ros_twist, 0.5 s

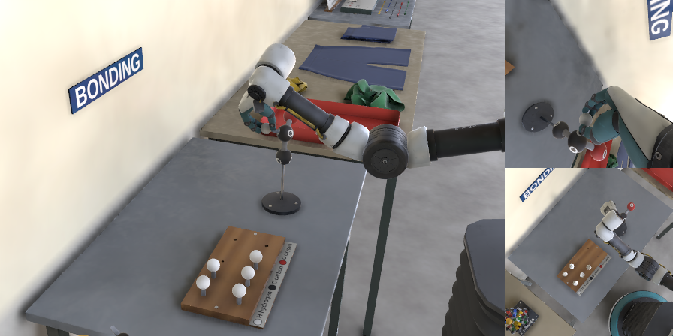R 637 -358 243, -33 -40 -85, 93 -28 -23, 22, tips 15 27 125, 24 64 126, 6 65 126, -10 43 56, -22 42 51. Base. Camera 431 910 823, 16 -86 -48, -98 -19 2

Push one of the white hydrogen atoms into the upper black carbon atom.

twist: {linear: {x: -0.002, y: -0.001, z: -0.002}, angular: {x: 0.00, y: 0.00, z: 0.00}}
gripper: {position: 0.042}
thumb: {thumb_x: 0.000, thumb_y: -0.029, thumb_z: 0.002}
index: {index_x: -0.001, index_y: 0.028, index_z: 0.002}
middle: {middle_x: 0.001, middle_y: 0.025, middle_z: 0.003}
ring: {ring_x: 0.000, ring_y: -0.002, ring_z: 0.006}
little: {little_x: 0.001, little_y: -0.006, little_z: 0.010}
cmd_vel: {linear: {x: 0.001, y: 0.000}, angular: {z: 0.002}}
